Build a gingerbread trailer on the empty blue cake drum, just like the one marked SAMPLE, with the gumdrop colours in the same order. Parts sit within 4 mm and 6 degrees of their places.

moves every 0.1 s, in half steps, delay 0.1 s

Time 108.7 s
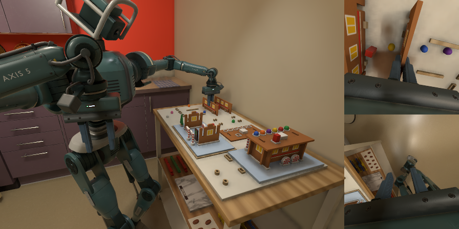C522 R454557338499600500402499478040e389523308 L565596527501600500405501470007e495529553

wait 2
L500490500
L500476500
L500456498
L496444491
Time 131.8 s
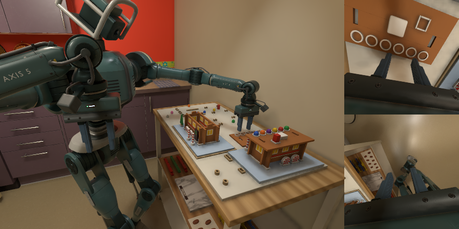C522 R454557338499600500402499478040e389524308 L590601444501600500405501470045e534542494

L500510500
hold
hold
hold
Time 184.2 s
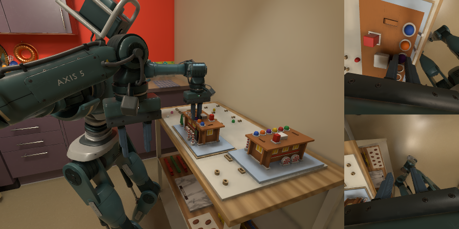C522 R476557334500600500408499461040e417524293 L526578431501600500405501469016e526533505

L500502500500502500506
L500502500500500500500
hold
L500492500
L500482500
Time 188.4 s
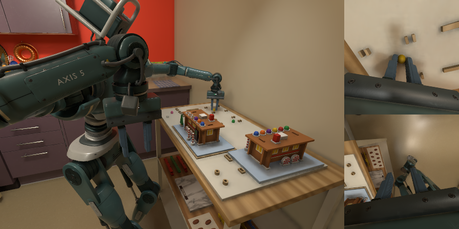C522 R476557334500600500408499461040e417523293 L573604526501600500402501522017e500536541

hold
L500502500500500500496
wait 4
L500488500
L497472495
L488448480
L478434462
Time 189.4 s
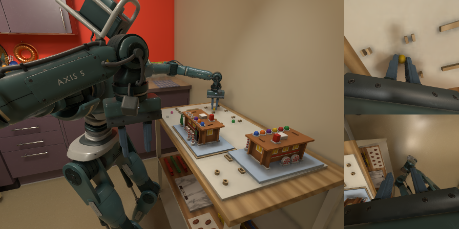C522 R476557334500600500408499461040e417523293 L573601526501600500402501521016e499536542

L466436440
L456446421
L450458412
L449466408
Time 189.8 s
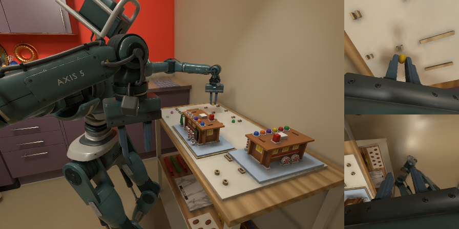C522 R476557334500600500408499461040e417523293 L566589514502600500402502522016e496533544

L449472406
L449472406
L447472407e520492488
L447472407
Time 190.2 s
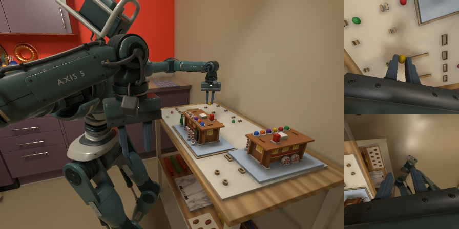C522 R476557334499600500408499461040e417523293 L556582495502600500402502521016e498532543

L449472406
L449472406
L449472406
L447472409
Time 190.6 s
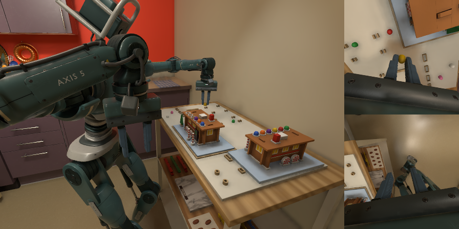C522 R476557334500600500408499461040e417524293 L545576475502600500402502521016e504531538

L447472407
L449474406e553488438
L449480406e553486430
L449488408e547490427
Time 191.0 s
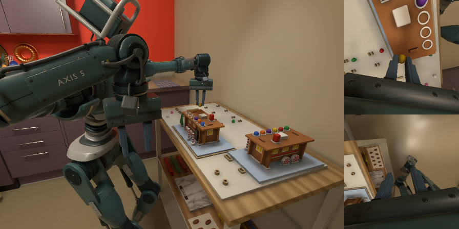C522 R476557334500600499408499461040e417524293 L534570456502600500402502521016e515530527

L456506421
L466526440
L481534467
L493532487
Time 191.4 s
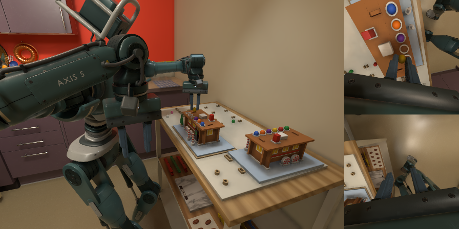C522 R476557334500600500408499461040e417524293 L525571439501600501402501521016e523529513

L500520498
hold
L500500500
hold
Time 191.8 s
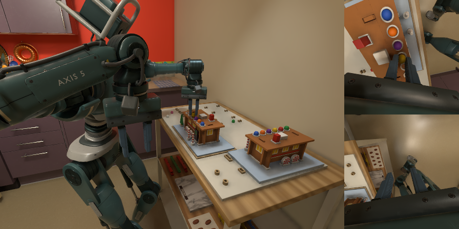C522 R476557334500600500408499461040e417524293 L524575437501600500402501521016e524531512

hold
L500502500
L500504500
L500508500
L500510500
L500510500
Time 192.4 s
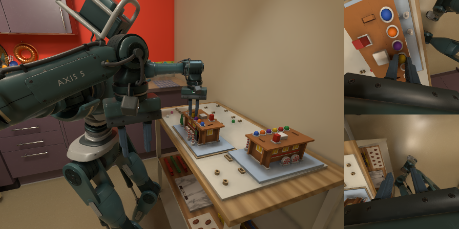C522 R476557334500600500408499461040e417524293 L524576437501600500402501521016e524532512

L500508500
hold
hold
hold
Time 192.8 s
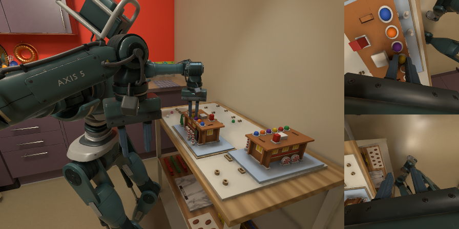C522 R476557334500600500408499461040e417524293 L524578437501600500402501521016e524533512

L500500500500500500510
L500500500500500500506
hold
hold
L500494500
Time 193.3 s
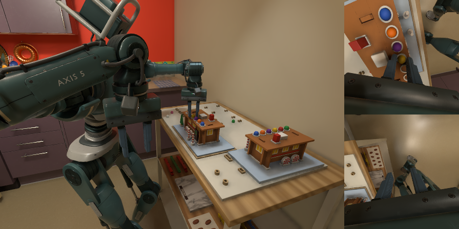C522 R476557334500600500408499461040e417524293 L524578437501600500402501521022e524533512

L500480500
L507468507500502500500
L522464520500510500500
L542470538500520502514
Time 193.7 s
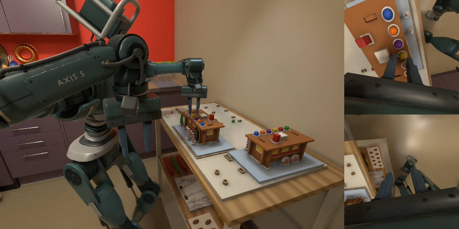C522 R476557334500600500408499461040e417524293 L525573438501600500403501523022e524531512

L562480557500528502500
L577490568500534500500
L582498573500536500500
L579512570500536500500
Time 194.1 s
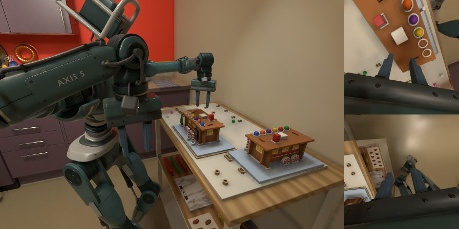C522 R476557334500600500408499461040e417524293 L539569450501600500410501543036e519530520

L574532565500536500500e479506529
L564556557500532498500e481510526
L550580545500524498500
L533592530502516498500
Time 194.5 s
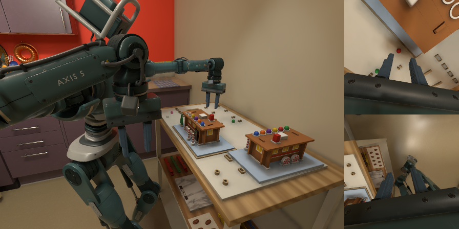C522 R476557334500600500408499461040e417524293 L553578464500600499422501563036e515531527

L519594515
L507580507500504500500
L502556502
L500530500
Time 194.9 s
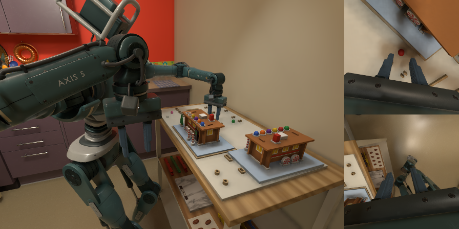C522 R476557334500600500408499461040e417524293 L557596467500600500426500567036e513537528

L500512500
hold
L500500500
hold
L500506498
